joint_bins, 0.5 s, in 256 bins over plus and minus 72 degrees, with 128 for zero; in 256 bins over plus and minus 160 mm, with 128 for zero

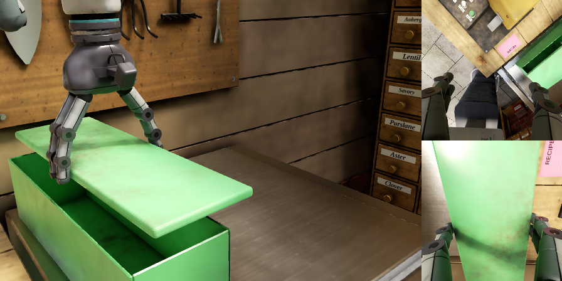R joints -27 125 18 89 -60 71 141, 545 -436 152, -1 0 -100, 66 75 -1, 126, tips 0 -73 146, 12 70 147, -12 70 147. L joints 127 5 -95 69 -62 98 -26, 483 -91 348, 0 0 -100, 0 -100 0, 126, tips 0 75 145, 12 -74 147, -12 -74 147. Torso joints 238. Camera 338 58 348, 13 -94 -33, -99 -13 -2

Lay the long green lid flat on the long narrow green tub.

122 134 131 124 132 126 129 225 128 128 128 128 128 128 128 128 128 128 128 128 128 128 128 128 255 128 128 128 128 128 128 128 128 128 128
